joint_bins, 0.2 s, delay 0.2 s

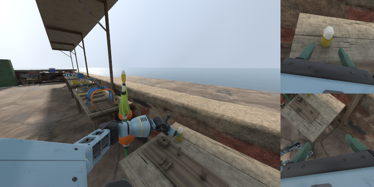R joints 13 134 33 90 -30 67 -42, 523 -290 492, 36 46 -81, 86 -50 10, 110. L joints 85 55 -60 72 -121 35 17, 723 457 103, 79 -5 -61, -6 -100 1, 74. Torso joints 379. Base. Head 58 16. Camera 174 79 589, 51 82 -27, 85 -53 0

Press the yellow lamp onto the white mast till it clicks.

128 128 128 128 128 128 128 255 134 109 126 95 136 119 111 171 128 128 128 128 128 128
